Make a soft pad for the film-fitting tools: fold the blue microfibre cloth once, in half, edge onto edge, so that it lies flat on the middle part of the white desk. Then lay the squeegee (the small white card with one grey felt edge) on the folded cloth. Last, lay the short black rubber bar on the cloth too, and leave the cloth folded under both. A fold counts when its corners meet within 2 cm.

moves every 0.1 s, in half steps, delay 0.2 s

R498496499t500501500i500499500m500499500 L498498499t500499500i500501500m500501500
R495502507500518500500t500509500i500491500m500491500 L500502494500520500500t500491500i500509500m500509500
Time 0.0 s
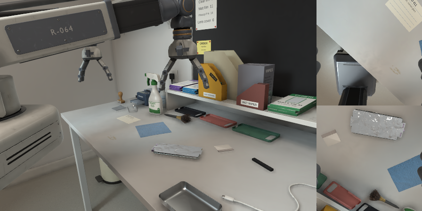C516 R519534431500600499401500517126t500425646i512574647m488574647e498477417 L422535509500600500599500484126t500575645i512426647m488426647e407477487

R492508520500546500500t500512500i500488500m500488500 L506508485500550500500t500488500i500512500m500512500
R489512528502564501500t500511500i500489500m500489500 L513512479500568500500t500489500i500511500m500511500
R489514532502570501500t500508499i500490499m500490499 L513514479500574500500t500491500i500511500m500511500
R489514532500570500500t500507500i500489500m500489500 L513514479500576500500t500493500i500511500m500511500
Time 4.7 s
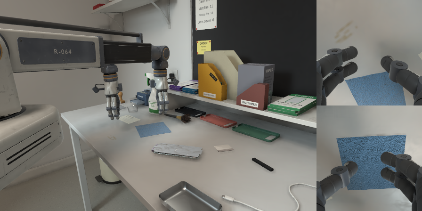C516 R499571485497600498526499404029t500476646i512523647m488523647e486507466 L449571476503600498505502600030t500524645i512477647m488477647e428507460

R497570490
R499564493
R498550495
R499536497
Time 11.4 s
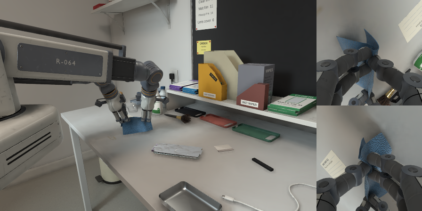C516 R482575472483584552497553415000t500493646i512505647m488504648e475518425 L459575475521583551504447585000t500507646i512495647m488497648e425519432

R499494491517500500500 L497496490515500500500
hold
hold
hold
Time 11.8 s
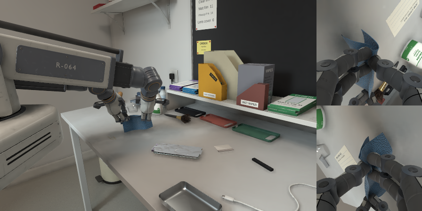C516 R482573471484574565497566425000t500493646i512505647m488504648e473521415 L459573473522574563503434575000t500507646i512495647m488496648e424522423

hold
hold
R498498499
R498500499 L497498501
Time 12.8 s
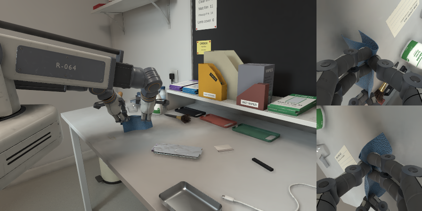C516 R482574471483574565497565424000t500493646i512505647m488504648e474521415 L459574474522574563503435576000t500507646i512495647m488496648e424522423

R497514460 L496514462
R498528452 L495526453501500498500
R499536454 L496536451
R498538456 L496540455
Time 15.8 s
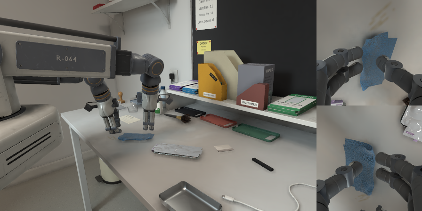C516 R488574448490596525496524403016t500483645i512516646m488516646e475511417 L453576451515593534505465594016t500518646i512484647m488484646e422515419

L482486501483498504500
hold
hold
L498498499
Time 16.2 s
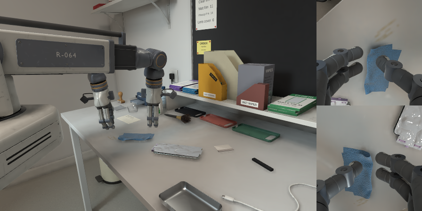C516 R491572448492598516496516401016t500482645i512516646m488516646e477508421 L448572451510598516504484599016t500518646i512484647m488484646e421509428

L499500502498502499500
L509504521493510497500
L518510540485518494500
L524512548481522494500
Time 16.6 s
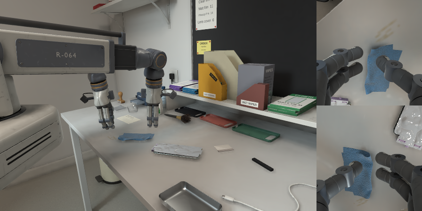C516 R491572448492598516496516401016t500482645i512516646m488516646e477508421 L448572452510598514505486599016t500518646i512484647m488484646e421509429

L523512550481524494500
L523514550481524494500
L522520548480522496500
L517528537479522498500
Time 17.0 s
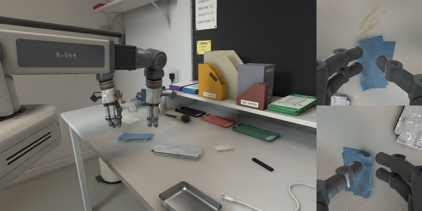C516 R491572448492598516496516401016t500482645i512516646m488516646e477508421 L454575462515599498522499598016t500518646i512484647m488484646e424511445

L510530523484518498500
L504518510490510498500
hold
hold
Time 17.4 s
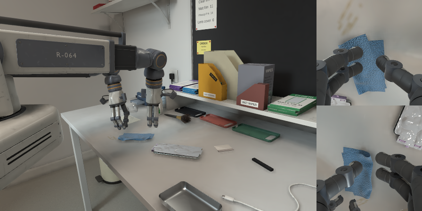C516 R491572448492598516496516401016t500482645i512516646m488516646e477508421 L457581469515597483535511593016t500518646i512484647m488484646e429517462

L496498498
L498502499
L497518497
L496532494
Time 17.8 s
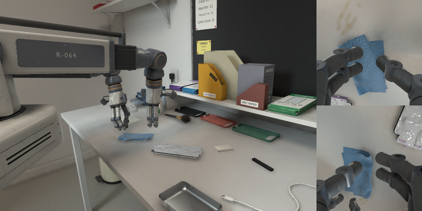C516 R491572448492598516496516401016t500482645i512516646m488516646e477508421 L457582469515597482536512593016t500518646i512484647m488484646e429518463

L498532495
L499524497
L498512499
hold
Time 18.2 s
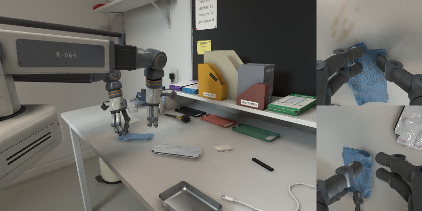C516 R491572448492598516496516401016t500483645i512516646m488516646e477508421 L457588469515597482536512593016t500517645i512484647m488484646e429523463

hold
L497506497504500500500
L495506496507500499500
L495504496505500498500
Lt500502501
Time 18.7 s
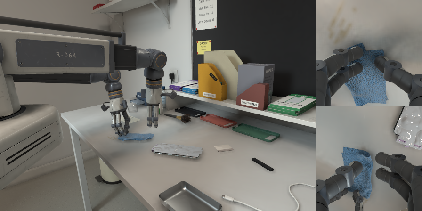C516 R491572448492598516496516401016t500482645i512516646m488516646e477508421 L457588469516597484536509593014t500516645i512484647m488484646e429524462

hold
Lt500502502
L498504499t500502501
L498504499497500501500t500497499i500502499m500503499
L499504502t500493497i500506498m500506498
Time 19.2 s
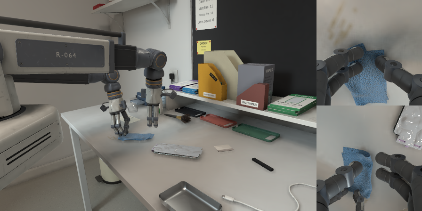C516 R491572448492598516496516401016t500482645i512516646m488516646e477508421 L457588469517598486536507593014t500516645i512484646m488484646e428524460

L500504504497500501500t500490496i500508497m500508497
L501504503497500501500
L499502502497500501500i500504499m500504499
Lt500498500i500503501m500503500
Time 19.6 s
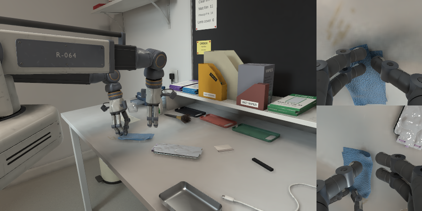C516 R491572448492598516496516401016t500482645i512516646m488516646e477508421 L457589469516597485536508593002t500509642i512490644m488490644e429524461

Lt500498500i500502501
hold
L500498500t500498500i500502500m500502500
L500494500t500500501m500501500
L500486500t500501501i500500501m500500501
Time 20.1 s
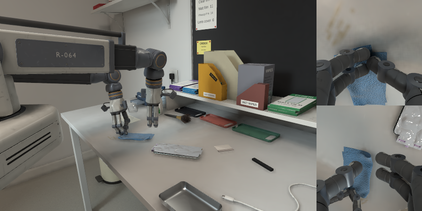C516 R491572448492598516496516401016t500482645i512516646m488516646e477508421 L457589469516597484536509593000t500505641i512493644m488493644e429524462

L498480499t500503502i500498502m500498501
L498480499t500504502i500497502m500497502
L498482499t500505502i500496501m500496501
L501482498t500507502i500494501m500494501
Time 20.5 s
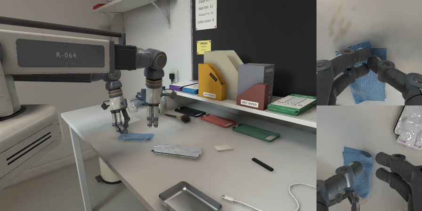C516 R491572448492598516496516401016t500482645i512516646m488516646e477508421 L457586469516597484536509593000t500507643i512492645m488493645e429523462

L501486498t500508502i500493501m500493501
Lt500507501m500494501
hold
hold
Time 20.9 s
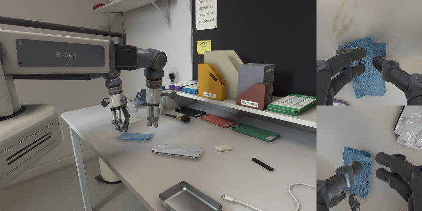C516 R491572448492598516496516401016t500482645i512516646m488516646e477508421 L457584469516597484536509593010t500514645i512486646m488487646e429520462

hold
hold
L498504504504506500500t500498500i500502500m500502500
L499512508506512500500t500494498i500505498m500505498
L498516506t500498499i500502499m500502499
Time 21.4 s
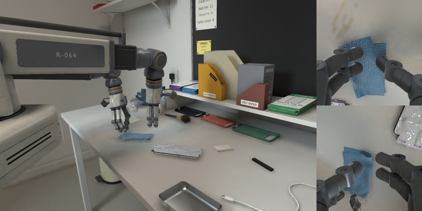C516 R491572448492598516496516401016t500482645i512516646m488516646e477508421 L457584470516597484537509593015t500517645i512484647m488484647e429520462

L497516501t500494498i500505499m500505499
L498514499t500502501i500499501m500499501
L498514499
L498508499
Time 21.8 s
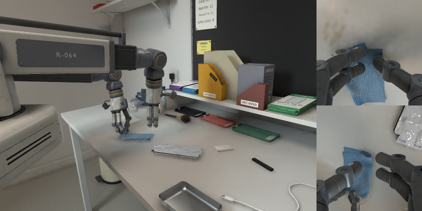C516 R491572448492598516496516401016t500482645i512516646m488516646e477508421 L457588471515598486541507591007t500513644i512488646m488488646e430523462

Li500497501
hold
Lt500503502i500496502
Lt500501502i500499502m500501500
L498506499497500501500t500500501i500499500m500502499
L498508499495500502500t500498499i500501500m500504499
L498508499494500504500t500498499i500502500
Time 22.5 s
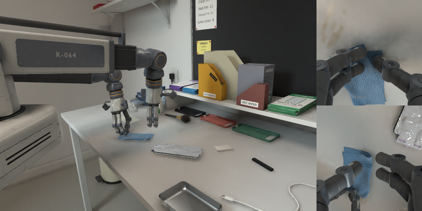C516 R491572448492598516496516401016t500482645i512516646m488516646e477508421 L457589471515598486541507591008t500513645i512488646m488487646e430524462

L497508497495500502500
hold
hold
hold
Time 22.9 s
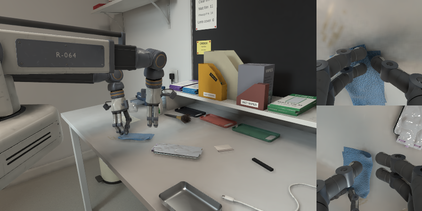C516 R491572448492598516496516401016t500482645i512516646m488516646e477508421 L458589471513598483541510591003t500510644i512489645m488490645e431524464

L498508499492500503500t500498500i500502500m500502500
L499506497487500506500
L497506497490500504500t500498500
L495506496495500502500t500499500i500502500m500502499
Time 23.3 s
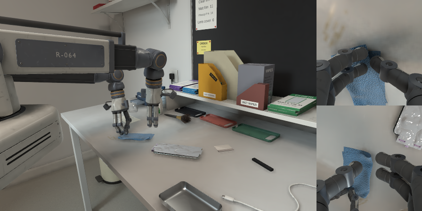C516 R491572448492598516496516401016t500482645i512516646m488516646e477508421 L457589471512597479541514590001t500509643i512490645m488491645e432524465

hold
hold
hold
L494506498497500501500t500497499i500502499m500503499
L495506496i500503499
